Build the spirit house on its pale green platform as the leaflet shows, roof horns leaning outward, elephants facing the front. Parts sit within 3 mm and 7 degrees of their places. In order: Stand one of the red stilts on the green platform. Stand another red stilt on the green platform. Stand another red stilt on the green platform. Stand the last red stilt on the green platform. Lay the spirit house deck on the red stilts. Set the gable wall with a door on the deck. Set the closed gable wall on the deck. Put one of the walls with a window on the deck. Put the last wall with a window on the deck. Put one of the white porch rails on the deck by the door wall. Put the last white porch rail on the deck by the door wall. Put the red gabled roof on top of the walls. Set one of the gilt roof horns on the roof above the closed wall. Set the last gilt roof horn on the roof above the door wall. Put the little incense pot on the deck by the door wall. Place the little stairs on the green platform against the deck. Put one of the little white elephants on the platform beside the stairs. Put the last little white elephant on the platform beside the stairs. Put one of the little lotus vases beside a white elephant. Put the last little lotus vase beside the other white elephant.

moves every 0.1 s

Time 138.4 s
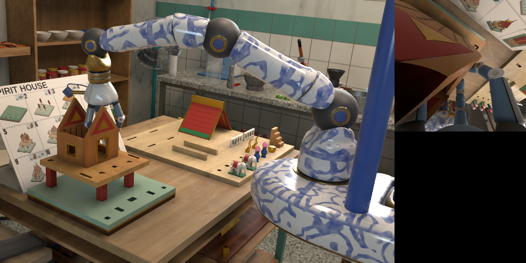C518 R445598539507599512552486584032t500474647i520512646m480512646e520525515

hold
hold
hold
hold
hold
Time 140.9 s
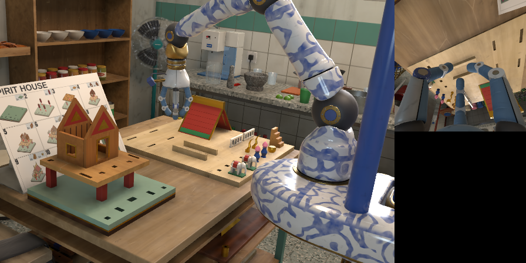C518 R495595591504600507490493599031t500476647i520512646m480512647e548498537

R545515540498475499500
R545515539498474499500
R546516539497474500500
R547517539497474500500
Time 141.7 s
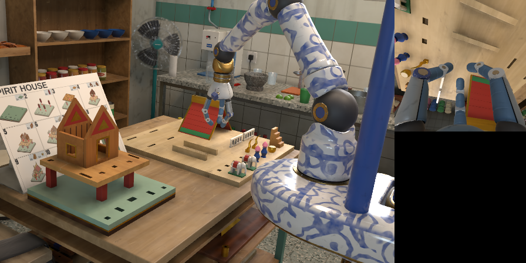C518 R533610623501600502427499568031t500476647i520512646m480512647e564502560

R543521536499481501500
R536519531500487500500
R528517525500492500500
R517515516500496500500
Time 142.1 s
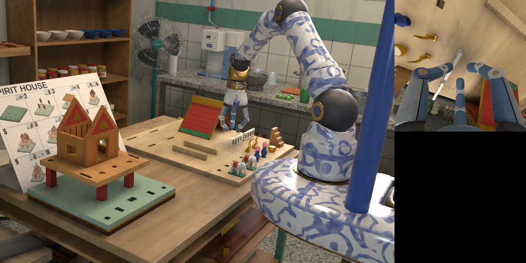C518 R546618635500600500416500555031t500476647i520512646m480512647e571509571

R508514507
R502510501
R500506500
hold
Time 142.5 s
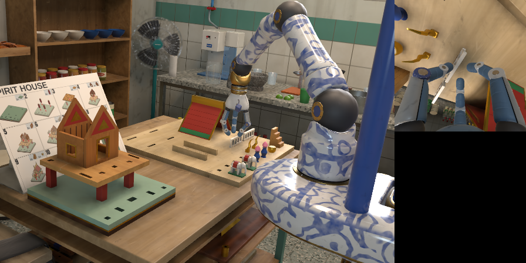C518 R547621636500600500416499554031t500476647i520512646m480512647e572512574

hold
hold
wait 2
R503506500
R506513500
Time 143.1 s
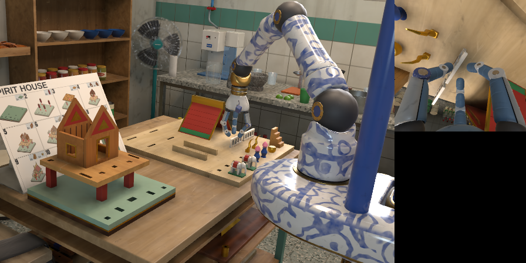C518 R548623636500600500416500554031t500476647i520512646m480512647e572512574

R507518501
R507518501501500500500
R505512501
R502504500
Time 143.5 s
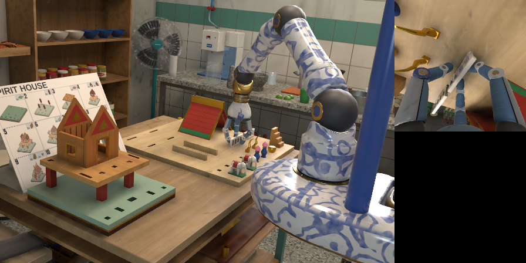C518 R550629637500600501416499554031t500476647i520512646m480512647e572515577

hold
Rt500504500i498499500m503499500
Rt500506500i496498500m504497500
Rt500506500m505497500
Rt500506500i496498500m505497500
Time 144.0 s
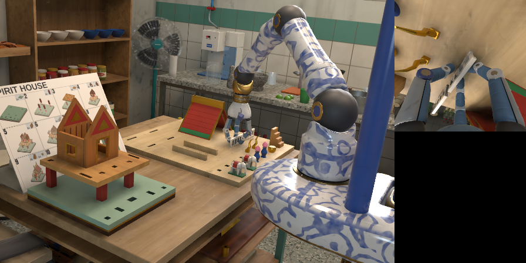C518 R550629637500600501416499554023t500481647i517510646m483510647e572515577

Rt500506500i496498500m505497500
Rt500506500i496498500m505497500
Rt500506500i496498500m505497500
Rt500506500i496497500m505497500
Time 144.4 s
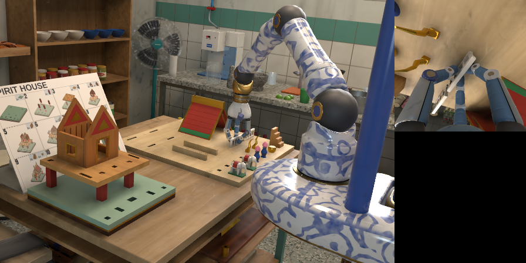C518 R550629637500600501416499554011t500488647i513508647m488507647e572515577

Rt500504500i496497500m505497500
Rt500500499i496497500m505497499
Ri495497500m506496499
Ri495497500m501499499
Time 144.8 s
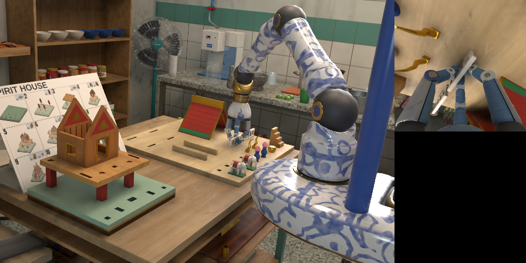C518 R550629637500600501416499554005t500488647i510506647m492505647e572515577

Rt500505498i497498498m503498498
Rt500508497i494496495m507496495
Rt500511495i492495493m511494493
Rt500508497i493495495m509495495
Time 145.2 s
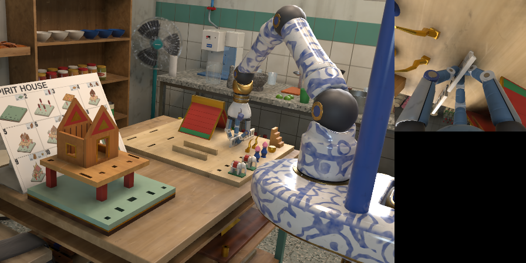C518 R550629637500600501416499554003t500490647i508505646m493505647e572515577

hold
hold
R500493500m508494495
R500487500
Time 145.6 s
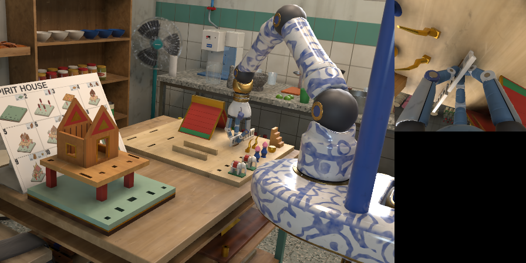C518 R550627637500600501416499554003t500490647i509505646m493505647e572514576

R499484499
R497485496500501500500
R490487487500503500500
R482489476499505500500
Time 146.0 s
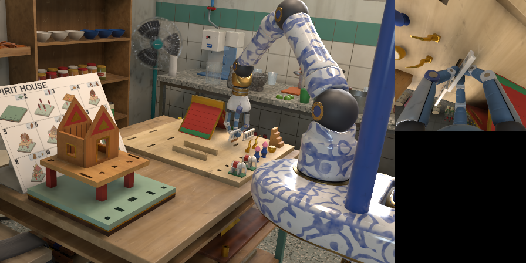C518 R548621633500600501418499557003t500490647i509505646m493505647e572510573

R473489465499509500500
R467489458499514500500
R463488454499519500500
R463488454499521500500t500508496i492494496m509493495
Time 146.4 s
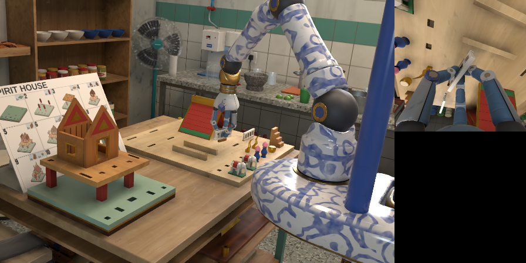C518 R534617616500600501432499573003t500490647i508505646m493505647e565503562

R462487454498524500500t500509495i491494495m510493494
R462487454498527500500t500510495i490493494m511492493
R462486456498530500500
R462486457498531501500
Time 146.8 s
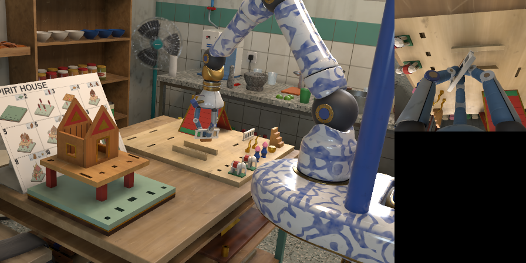C518 R518611597500600500466500594002t500490647i508505646m493504647e558497549

R462485458499532501500
R462486457498532500500
R460486456498530500500e489496476
R460488456498528500500
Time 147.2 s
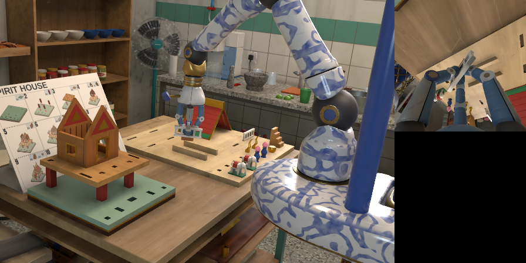C518 R502605578499600498509502600002t500490647i508505646m493504647e553495537

R462489455499525500500
R462490454499522500500
R462490453499520500500
R462491454498518500500
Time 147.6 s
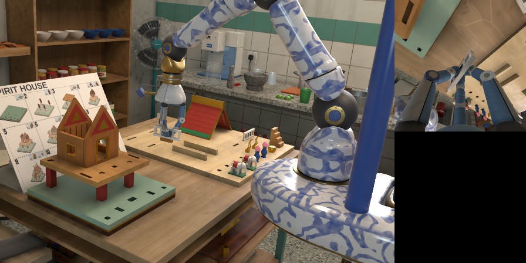C518 R489602561498600498536503593002t500490647i508505646m493504647e548495527

R462492454499516500500
R463493454499513500500
R466494456499508500500
R470497461499504500500
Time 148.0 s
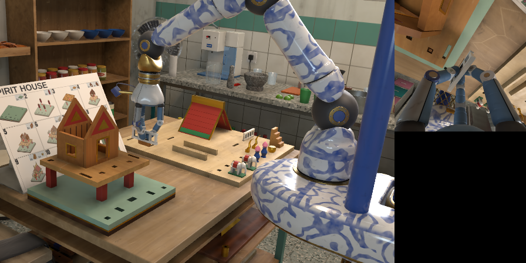C518 R472599540498600497553503585002t500490647i508505646m493504647e542498518

R479502472
R487507483
R495508493
R498506498
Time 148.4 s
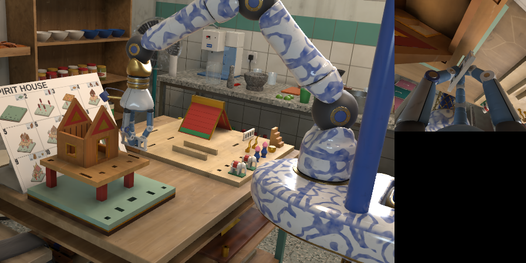C518 R467601534498600497554504584002t500490647i508505646m493504647e538501515

hold
hold
hold
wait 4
R501501500
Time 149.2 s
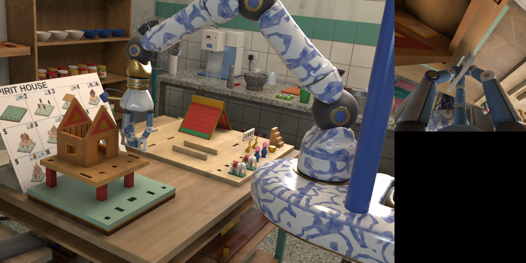C518 R467601534498600497553504584002t500490647i508505646m493504647e538501515

R501503501499500501500
R500505501497500501500
R500505501497501501500
R500505500497501501500
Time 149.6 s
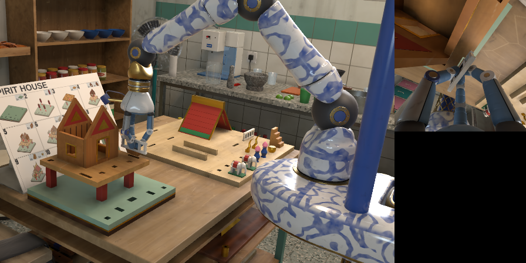C518 R467604534497600493554507584002t500490647i508505646m493504647e538502516

R501505500
R500505500
R500505500
R500505500
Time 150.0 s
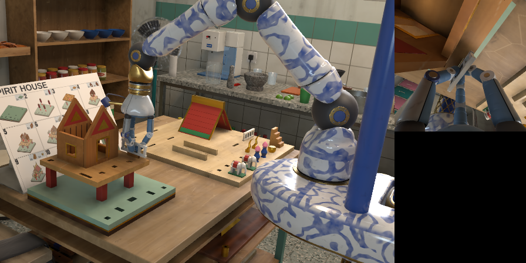C518 R467606534497600492554508584002t500490647i508505646m493504647e537502517

R501505500
R500505500
R500505500
hold
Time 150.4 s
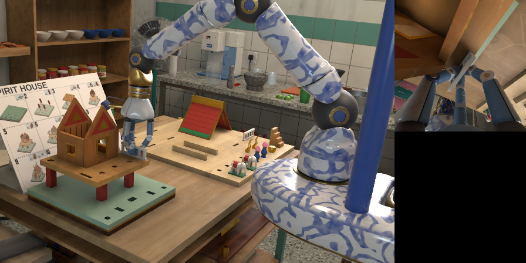C518 R467608534496600492554509584002t500490647i508505646m493504647e536503517

R501502500
R500500500
Ri491492494m509492494
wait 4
R501499500t500506497i494496497m505496497
Rt500501500i499500500m501500500
Rt500499500i501500500m499500500
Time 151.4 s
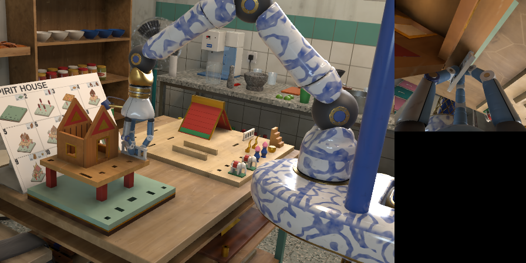C518 R468608534496600492554508584004t500489648i509505647m493505647e536503517

Rt500498500i502500500m499500500
Rt500498499i502501499m498501499
Rt500498499i502501499m498501499
Rt500493500i507504500m491505500
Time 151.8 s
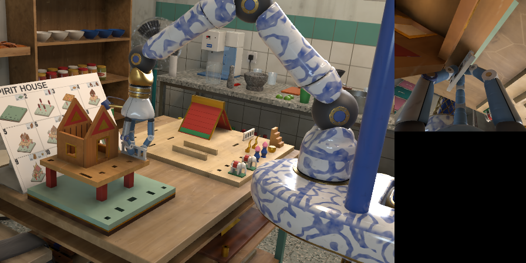C518 R468608534497600492554508584008t500486647i511506646m491506646e536503517

Rt500489500i511506500m488507500
Ri508505501
hold
hold
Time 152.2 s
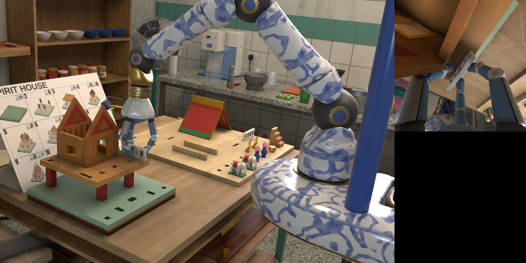C518 R468608534497600492554508584030t500476647i520511647m480512646e536503517

R500487502i501501500
R502476504
R508476510500499500500
R514484517500496500500
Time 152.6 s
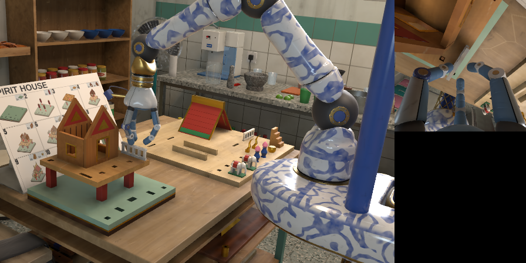C518 R470600537496600492553508584031t500476647i521512647m479512646e540500518

R523491528501491500500
R532495537501486501500
R538498544501482501500
R539500547502479501500
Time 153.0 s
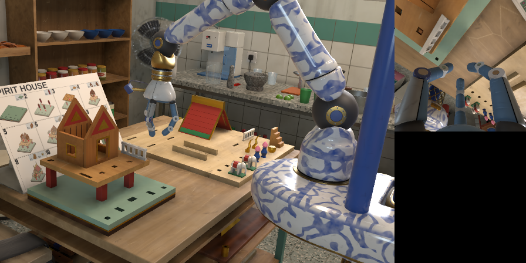C518 R483598553496600493534508594032t500476647i521512647m479512646e547495524

R539502548503477500500
R540503547503475500500
R540504547502474500500
R539504547502473500500
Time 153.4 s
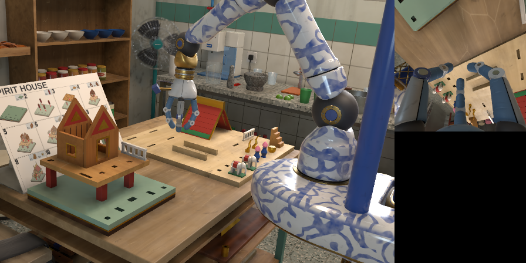C518 R499599573498600495498505600032t500476647i521512647m479512646e554493532

R539506548503472500500
R538507547503471500500
R539509547503471500500
R538509547503471500500
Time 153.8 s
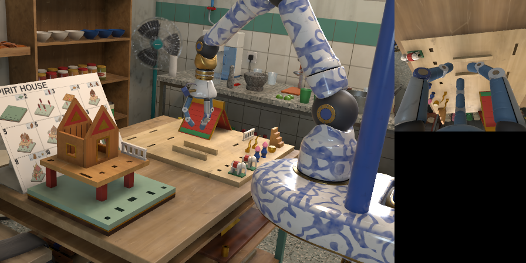C518 R515603593499600498458501591032t500476647i521512647m479512646e559493542

R538511547503471500500
R537512548502472499500
R536513548502474499500
R536513548502477499500
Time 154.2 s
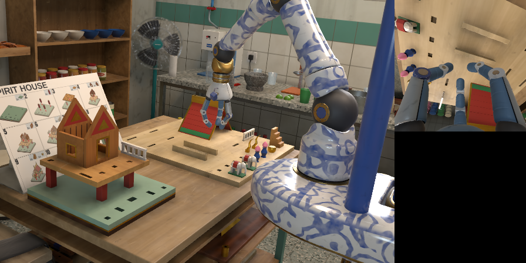C518 R530608613500600500427500568032t500476647i521512647m479512646e564498554

R536513548502482500500
R536512548502487500500
R535512548501492500500
R535511548
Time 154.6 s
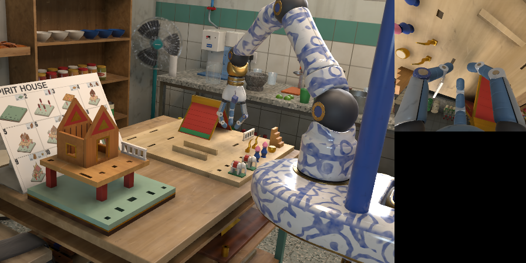C518 R545613633500600500416499555032t500476647i521512647m479512646e570505567

R535511549
R535510548
R532509544
R526508537
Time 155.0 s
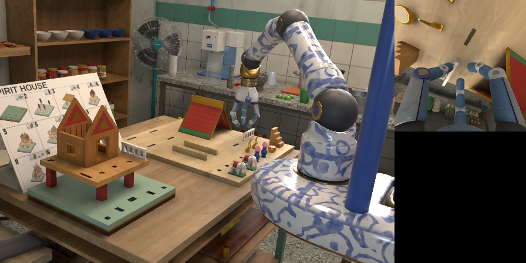C518 R559617653500600500416500555032t500476647i521512647m479512646e576518580

R517510525
R510512514
R504510506
R501506502
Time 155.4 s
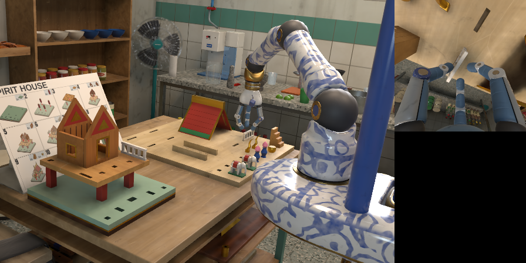C518 R563621658500600501416499555032t500476647i521512647m479512646e578525585

R500503499501500500500
hold
hold
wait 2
R502506501
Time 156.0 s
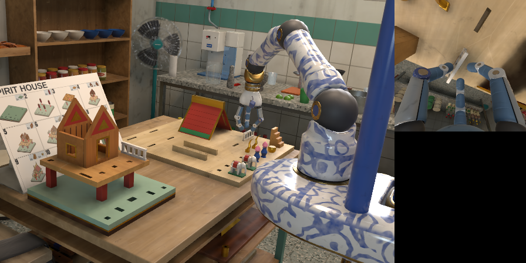C518 R563622658500600502416499555032t500476647i521512647m479512646e578525585

R504513501
R505517501
R505516501
R504510501
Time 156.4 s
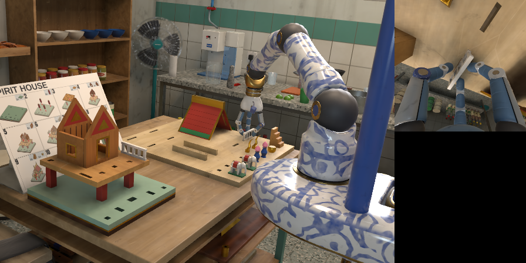C518 R564628659500600501416499555032t500476647i521512647m479512646e578528586

R502504500
hold
Rt500503500i498498500m502499500
Rt500506500i496497500m504497500
